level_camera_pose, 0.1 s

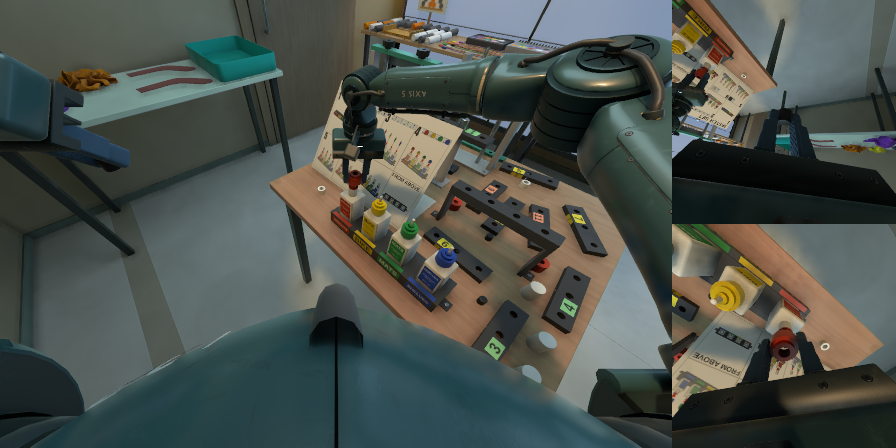R 48 371 464, 0 100 5, -100 0 0, 35. L -259 149 225, -1 80 60, -100 -1 -1, 17. Base. Head 0 50. Camera 548, 0 77 64, 100 0 0
R512593366500600505400500500035 L435537306499580560400499499017 B500500500 E500500

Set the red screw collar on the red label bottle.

R512596365500600509400500501000 L435537306499580560400499499000
